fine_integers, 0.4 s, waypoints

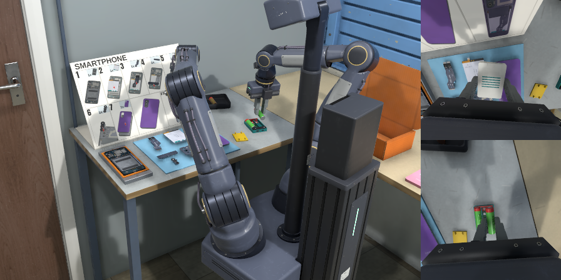R 346 -269 62, 14 -7 -99, -42 -91 0, 17. L 456 -11 82, 0 0 -100, -41 -91 0, 57. Base. Camera -664 972 808, 63 -61 -48, -69 -72 1
34631,-26868,6199,30253,-6589,2428,1697,45647,-1144,8242,-30691,6657,5,5732,0,0,0

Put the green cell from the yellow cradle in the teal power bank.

34530,-26757,4126,30260,-6595,2420,722,45638,-1157,8253,-30693,6659,8,4750,20,-14,-1
